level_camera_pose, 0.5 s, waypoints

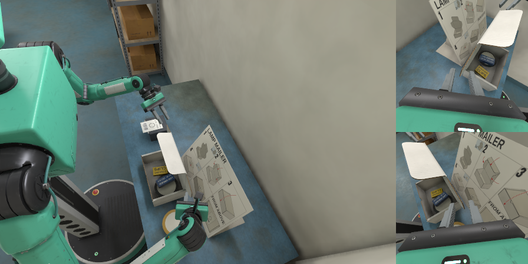R 38 811 277, 3 64 76, 100 0 -4, 32. L -109 811 659, 54 65 -54, -71 0 -70, 32. Base. Camera 1039, 6 81 59, 100 -8 0
R510703319503564576600500496032 L473703415554565446429500430032 B500500500

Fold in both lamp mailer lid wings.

R508708325 L476708410553565446428500430032
